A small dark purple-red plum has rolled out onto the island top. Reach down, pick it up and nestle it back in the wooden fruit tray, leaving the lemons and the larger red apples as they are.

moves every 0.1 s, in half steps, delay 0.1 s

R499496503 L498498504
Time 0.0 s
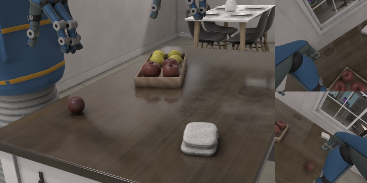C520 R427547509500600500586500450154t526483696i537667699m507668700r478668694e333398559 L530539579500600500414500550154t527517696i537333698m507332700r478331694e470435697

hold
Ri501500500m501500500r500484502
Ri503500500m502500500r500434490
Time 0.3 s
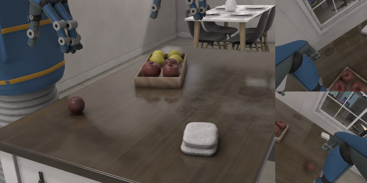C520 R427547509500600500586500450154t526483696i537667699m507668700r478665694e333398559 L530539579500600500414500550154t527517696i537333698m507332700r478331694e470435697

Ri504500500m503500500r502407454
Rm503500500r504422417
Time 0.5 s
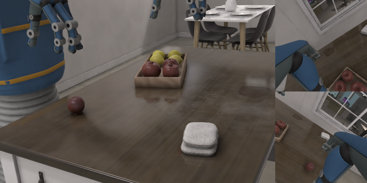C520 R427547509500600501586500450154t526483696i540667699m509668700r478599680e333398559 L530539579500600500414500550154t527517696i537333698m507332700r478331694e470435697

Rr504465427
hold
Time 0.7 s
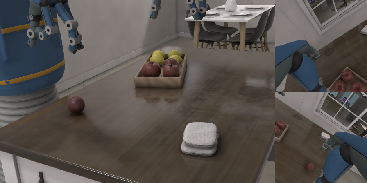C520 R427547509500600500586500449154t526482696i541667699m511668700r482564612e333398559 L530539579500600500414500550154t527517696i537333698m507332700r478331694e470435697

hold
R499500503t500501500i501498501m500499500 L500496504
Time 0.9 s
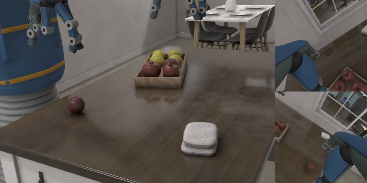C520 R427547509500600500586500450154t526482696i541667699m511668700r482564607e333398559 L530539579500600500414500550154t527517696i537333698m507332700r478331694e470435697

R504512500499498498500t500509502i501487501m500491500r500500499 L505496516
R511528495498498497500t500514502i500485501m500488500 L515496531
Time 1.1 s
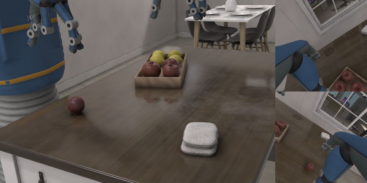C520 R427547509500600500586500450154t526484697i542662700m511665700r482564607e333398559 L531539579500600500414500550154t527517696i537333698m507332700r478331694e470435697

R521550489496496493500t500514502i500489500m500488500 L528496551
R528566485495494492500t500508500i500490499m500488500 L539498573
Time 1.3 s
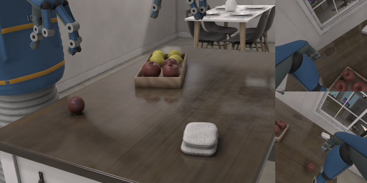C520 R429550508501600500587499450134t526494698i542652700m511656700r482564607e336400556 L532539582500600500414500550154t527517696i537333698m507332700r478331694e470435699

R533578484494492490500i500489500m500488500 L553498595
R532582482494492490500t500500498i500489500m500488500 L563498614
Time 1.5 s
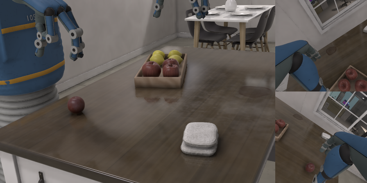C520 R431556507503600498588496452121t527500700i542644700m511648700r482564607e341403552 L536539588501600500414500551154t527517696i537333698m507332700r478331694e471435705

R530584484494492490500t500504498i500487500m500488500 L570498626
R528584485494494490500t500510500i500488500m500488500 L572498632
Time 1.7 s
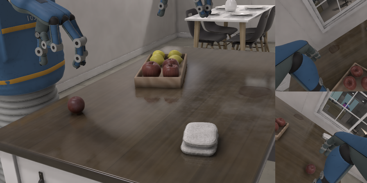C520 R434563505506600497589494454114t527499698i542637700m511641700r482564607e346407547 L541539597500600500414500551154t527517696i537333698m507332700r478331694e473436713

R523580488494494490500t500511500i500489500m500488500 L574496633e521530593
R518574491496496490500t500512500i500495500m500495500 L571498630
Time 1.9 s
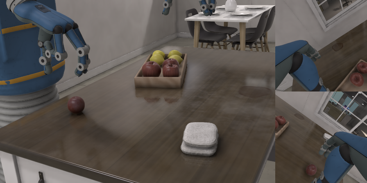C520 R436570504508600496589491456098t527507698i542630700m511633700r482564607e351412543 L547539607500600500414501551154t527517696i537333698m507332700r478331694e475438722

R513558494t500511500i500497500m500495500 L564498616
R507542496t500511500m500496500 L552498597
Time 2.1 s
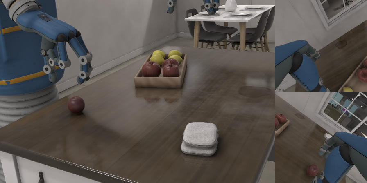C520 R438575503510599495590489457089t527514698i542627700m511630700r482564607e355416539 L552539616500600499414500551154t526517696i537333698m507332700r478331694e475440729

R503524498t500501500i500498500m500498500 L539498573
R499510498499500498500t500508500i500495500m500494499r500501497 L526498552
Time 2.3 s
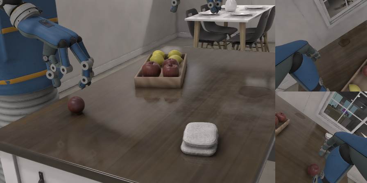C520 R438578503511599495590488457083t527518698i542626700m511628700r482564606e356418537 L557539624500600499414500551154t526517696i537333698m507332700r478331694e476442734

Rt499500500i500499500m500499500r499500500 L513496532
Rt500509499i500497499m500496499r500500498 L505496516
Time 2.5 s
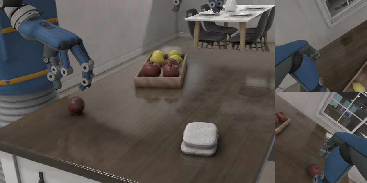C520 R439578503511599495590488457077t527522698i542624700m511625699r482565605e357418537 L558539626500600499414500551154t526517696i537333698m507332700r478331694e476442737

Rt500501500i500503500m501502501r500500502
hold
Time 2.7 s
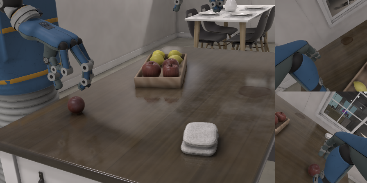C520 R439578502511599495590488457073t527525698i542624699m511625699r482565605e357418537 L558539627500600500414500551154t527517696i537333698m507332700r478331694e476443737

hold
R498498501m500501500
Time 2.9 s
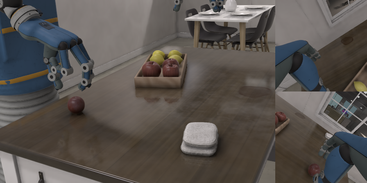C520 R439578502511599495590488457078t526523698i542626700m511626700r482565607e357418537 L558539627500600500414500550154t527517696i537333698m507332700r478331694e476442737

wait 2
R497496502 L496494500
R494494502 L494492502
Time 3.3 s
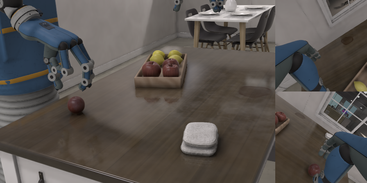C520 R439578503511599495590488457078t526523698i542627700m511627700r482565607e357418537 L558539627500600500414500550154t527517696i537333698m507332700r478331694e476442737

hold
hold
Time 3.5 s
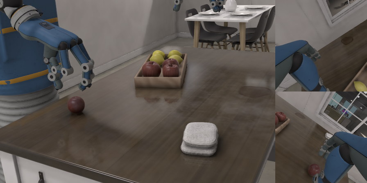C520 R438578503511599495590488457078t526523698i542627700m511627700r482565607e357418537 L558539627500600500414500550154t527517696i537333698m507332700r478331694e476442737

hold
hold
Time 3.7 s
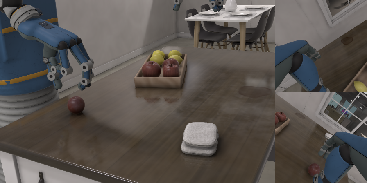C520 R438578503511599495590488457078t526523698i542627700m511627700r482565607e357418537 L558539627500600500414500550154t527517696i537333698m507332700r478331694e476442737

R502514499
R503532498
R505554497
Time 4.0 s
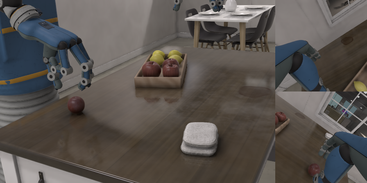C520 R438579503511599495590488457078t526523698i542627700m511627700r482565607e358419537 L558539627500600500414500550154t527517696i537333698m507332700r478331694e476442737

R506568494
R506568494
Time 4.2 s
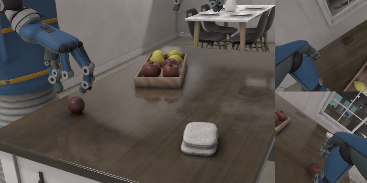C520 R439583502511599495590488457078t526523698i542627700m511627700r482565607e362423535 L558539627500600500414500550154t527517696i537333698m507332700r478331694e476442737

R506560494
R502544496 L496496500
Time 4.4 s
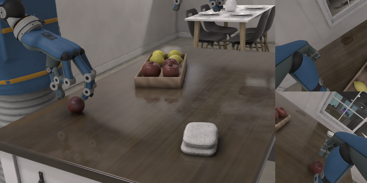C520 R440589502511599495590488457078t526523698i542627700m511627700r482565607e365427532 L558539627500600500414500550154t527517696i537333698m507332700r478331694e476442737

R501530497
R499516498
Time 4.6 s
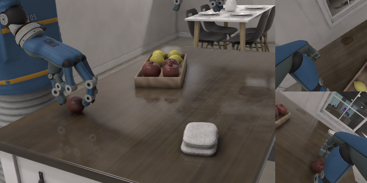C520 R440593501511599495590488457078t526523698i542627700m511627700r482565607e367429531 L558539627500600500414500550154t527517696i537333698m507332700r478331694e476442737

hold
hold
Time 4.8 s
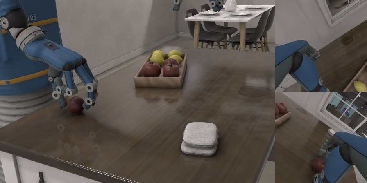C520 R440594501511599495590488457078t526523698i542627700m511627700r482565607e367430531 L558539627500600500414500550154t527517696i537333698m507332700r478331694e476442737

hold
hold
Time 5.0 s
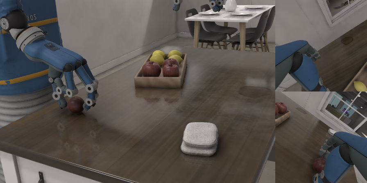C520 R440594501511599495590488457078t526523698i542627700m511627700r482565607e368430531 L558539627500600500414500550154t527517696i537333698m507332700r478331694e476442737

Rt500509500i500492500m500491500
Rt500512500i500488500m500487500
Rt500512500i500488500m500487500
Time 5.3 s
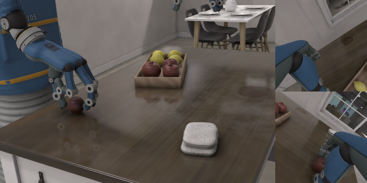C520 R440594501511599495590488457069t526527698i542622700m511622700r482565607e368430531 L558539627500600500414500550154t527517696i537333698m507332700r478331694e476442737

Rt500511500i500488500m500487500
Rt500510500i500488500m500489500
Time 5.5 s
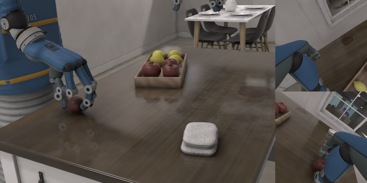C520 R440594501511599495590488457053t526535698i542614700m511613700r482565607e368430531 L558539627500600500414500550154t527517696i537333698m507332700r478331694e476442737

Rt500497500i500494500m500499500
Rt500502499i500500499m500498498r500500499
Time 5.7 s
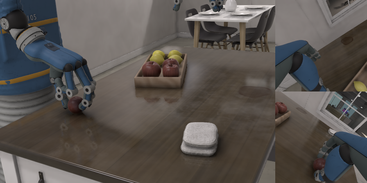C520 R440594501511599495590488457047t526536699i542609700m511609701r482565607e368430531 L558539627500600500414500550154t527517696i537333698m507332700r478331694e476442737

Rt501508498i499500499m499497498r500500496
Rt501513497i499498499m499495498r500500495
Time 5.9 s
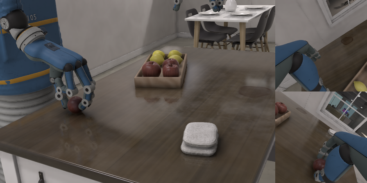C520 R440594501511599495590488457048t526535698i542609700m511609700r482565606e368430531 L558539627500600500414500550154t527517696i537333698m507332700r478331694e476442737

Ri499496499r500500495
Rt500511498i500494499m500494498r500500495
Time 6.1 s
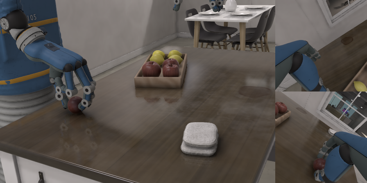C520 R440594501511599495590488457046t527538698i541610700m511609700r482565602e368430531 L558539627500600500414500550154t527517696i537333698m507332700r478331694e476442737

Rt500509499r500500495
Rr500501496
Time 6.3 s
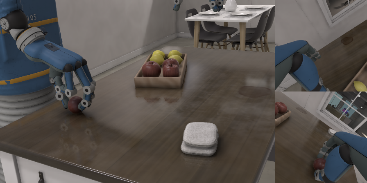C520 R440594501511599495590488457045t527538697i542609700m511609699r482565599e368430531 L558539627500600500414500550154t527517696i537333698m507332700r478331694e476442737

Rr500501496
Rt500510498i499496499r500501496
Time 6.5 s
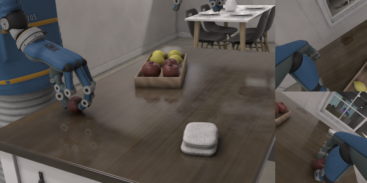C520 R440594501511599495590488457044t527538698i542608699m511609699r482566597e368430531 L558539627500600500414500550154t527517696i537333698m507332700r478331694e476442737

Rr500501496
hold
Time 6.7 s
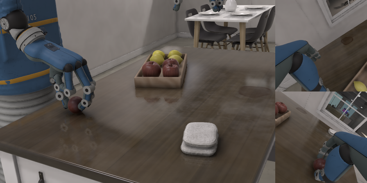C520 R440594501511599495590488457044t527538698i542608699m511609699r482566594e368430531 L558539627500600500414500550154t527517696i537333698m507332700r478331694e476442737

R498490501r500502497
R498476501
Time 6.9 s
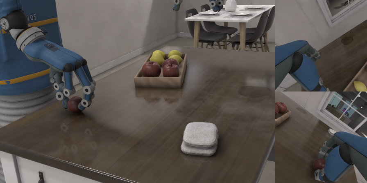C520 R440594501511599495590488457044t527539698i541608699m511609699r482567592e368430531 L558539627500600500414500550154t527517696i537333698m507332700r478331694e476442737

R498456501
R498432501
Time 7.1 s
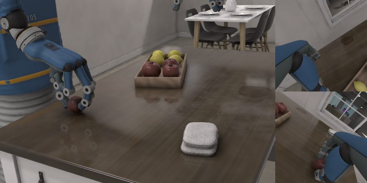C520 R440593501511599495590488457044t527539698i541608699m511609699r481568590e366429531 L558539627500600500414500550154t527517696i537333698m507332700r478331694e476442737

R504408510500498500500
R513392520
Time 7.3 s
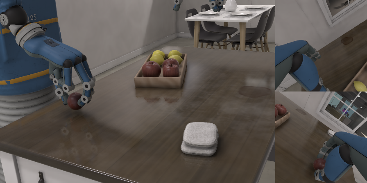C520 R441586501511599495590487457044t527539698i541608699m511609699r481568590e363424534 L558539627500600500414500550154t527517696i537333698m507332700r478331694e476442737

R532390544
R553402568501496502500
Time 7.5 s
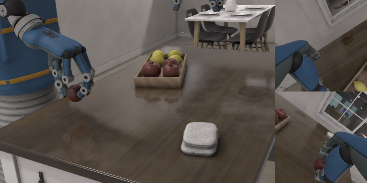C520 R442578503511599495590487458044t527539698i541608699m511609699r481568590e359419538 L558539627500600500414500550154t527517696i537333698m507332700r478331694e476442737

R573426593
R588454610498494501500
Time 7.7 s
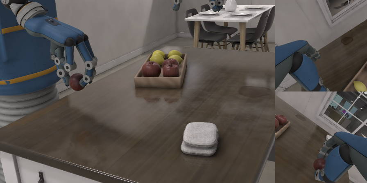C520 R446573508511599495590488458044t527539698i541608699m511609699r481568590e360414545 L558539627500600500414500550154t527517696i537333698m507332700r478331694e476442737

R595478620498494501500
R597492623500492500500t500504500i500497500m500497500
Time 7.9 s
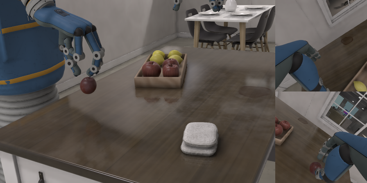C520 R453569516511599495591488459031t527547696i541605699m511604698r481568590e365413555 L558539627500600500414500550154t527517696i537333698m507332700r478331694e476442737

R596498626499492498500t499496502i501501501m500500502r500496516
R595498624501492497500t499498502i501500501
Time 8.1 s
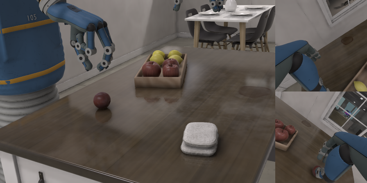C520 R461569525510599495591489461028t527549696i541603699m511602698r482568591e371413564 L558539627500600500414500550154t527517696i537333698m507332700r478331694e476442737

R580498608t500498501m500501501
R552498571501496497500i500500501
